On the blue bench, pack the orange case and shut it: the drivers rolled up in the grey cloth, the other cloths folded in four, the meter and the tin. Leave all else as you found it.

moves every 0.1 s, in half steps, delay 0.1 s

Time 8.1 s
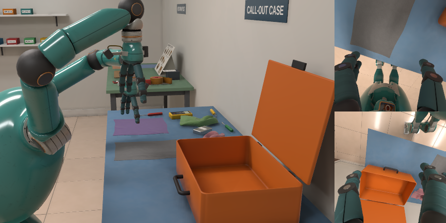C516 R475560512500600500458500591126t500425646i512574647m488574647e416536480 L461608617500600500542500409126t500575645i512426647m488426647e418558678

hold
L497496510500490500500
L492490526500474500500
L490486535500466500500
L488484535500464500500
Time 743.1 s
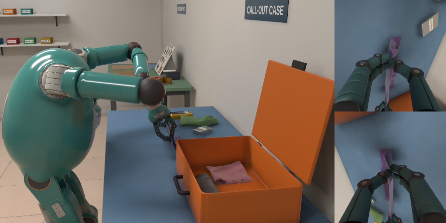C516 R500633621542591506410542488000t500496646i512508647m488510647e485566544 L495633667542591505590458512000t500504645i512493647m488493646e456554733

R474522494 L474522498
R474524494 L474524498
R476522495498500498500 L474524498
R476522495 L476522499
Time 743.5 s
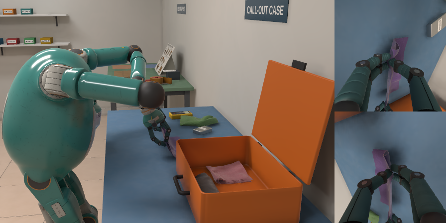C516 R495638620542591506410542488000t500496646i512508647m488510647e485569544 L489637666542591505590458512000t500504645i512493647m488493646e457558733

R476522495 L476522499e502512496
R486514495 L484514501
hold
R498502498
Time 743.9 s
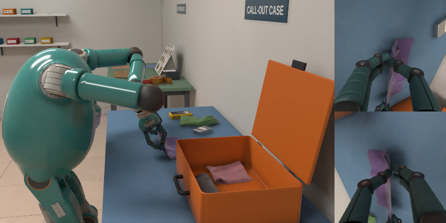C516 R491641620542590506410543488000t500496646i512508647m488510647e485572545 L485641666542591505590458512000t500504645i512493646m488493646e457561732

L500502502
hold
hold
hold
hold
hold
hold
hold
hold
hold
hold
hold
hold
hold
hold
hold
hold
L500500502
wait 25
R500502498 L498502502
R494506498 L494506502
R488512497 L488510499
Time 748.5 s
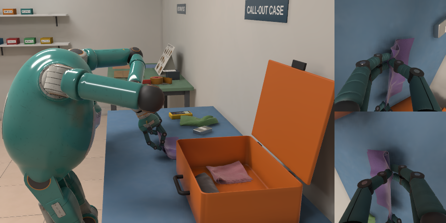C516 R491642620542590506410543488000t500496646i512508647m488510647e485572545 L485641665542591505590458512000t500504645i512493646m488493646e457561732

R486514497500502502500 L486514499
R486514497 L486514499
R486514497 L486514499
R484514497 L486512499
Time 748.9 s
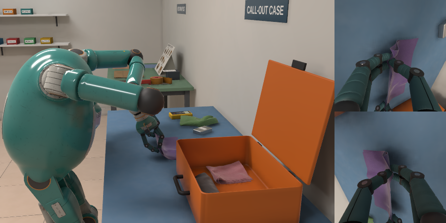C516 R488644619542591505410542489000t500496646i512507647m488510647e485575546 L482644665542591505590458512000t500504645i512493646m488493646e457563732

R486512497 L486512499
R488510497 L486510499
R488510495 L488510499
R490508495 L490510499
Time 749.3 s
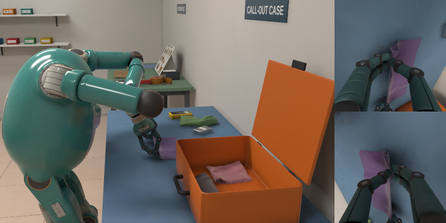C516 R485647619542591505410542489000t500496646i512507647m488510647e484577546 L479646664542591505590458512000t500505645i512493646m488493646e457566731

R494506498 L492506502
hold
L500500502
hold
Rt500521488 Lt500481489i500515492
R498500498t500512492i500490494m500490494 L498500502t500490493i500508495m500508495
R496500498t500494498i500505498m500503498 L496500502t500506499i500494499m500495499
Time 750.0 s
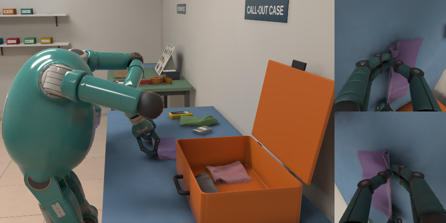C516 R484648619542591505410542489000t500496646i512507647m488510647e484578546 L478647664542591505590458512000t500505645i512493646m488493646e457567731

R494500498t500482500i500514500m500512500 L494500502t500518500i500485500m500485500
R492498498t500480500i500516500m500514500 L492500500t500520502i500484501m500483501
R490498499t500484501i500513501m500511501 L492498498t500515502m500487501
R490498499t500493500i500506500 L490498497t500506501i500495501m500494501
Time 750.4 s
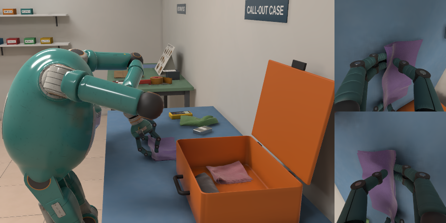C516 R482648618541591505410542489019t500482645i512518646m488518646e484579546 L477647664542591506590458512019t500518645i512482646m488482646e457568731

R490498499t500499500m500501500 L490498499m500499500e504496496
R492498500e504494504 L492498500
R492498500 L492498498
R492496500 L492496498
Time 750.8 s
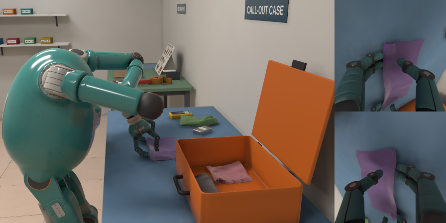C516 R480647618541591505410542489031t500476645i512523646m488523647e484579547 L475647664542591506590458512030t500524646i512477647m488477647e458567731

R492498500 L492498500
R492498500 L492498500
R494496500 L494496500
R496494500 L496494498
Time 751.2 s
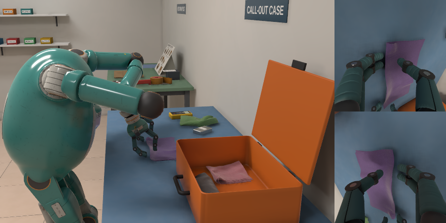C516 R478647618541591505410542489030t500476645i512523646m488523646e484578547 L473646664542591506590458512030t500524646i512477647m488477646e458567730

R498496500 L498496500
hold
hold
hold
R498486500500498504500 L498486498500500504500
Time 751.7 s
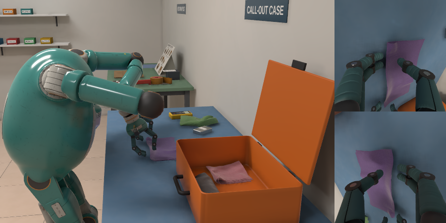C516 R478646618541591505410542489030t500476645i512523646m488523646e484578548 L472645664542591506590458512030t500524646i512477647m488477646e458567730

R496472500500498508500 L496472498500500508500
R496468500499500510500 L496468498499500512500
R496470502497498512500 L498470500497502512500
R504470506495488514500 L505470510495502512500
